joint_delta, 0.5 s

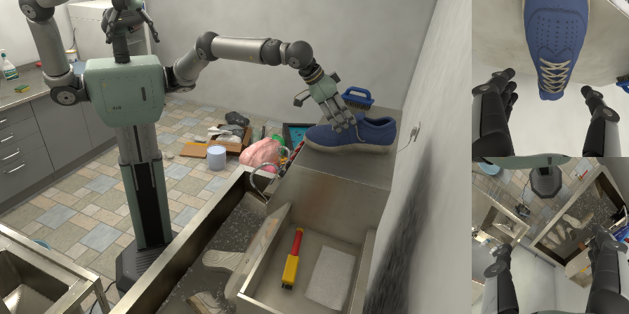R joints 163 3 -118 66 44 115 -168, 333 49 1055, 0 0 -100, 0 100 0, 126, tips 0 -75 145, 23 74 147, 0 74 147, -23 74 147. L joints 130 8 143 43 -9 60 122, 715 621 876, 23 61 -76, -91 41 4, 109, tips 0 62 147, 23 -64 148, 0 -64 148, -23 -64 148. Torso joints 905. Camera 1465 24 1298, -79 27 -54, 31 95 1

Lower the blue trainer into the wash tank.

R501502500502501499501500 L449514425504656450642486t500495500i500503500m500503500r500503500
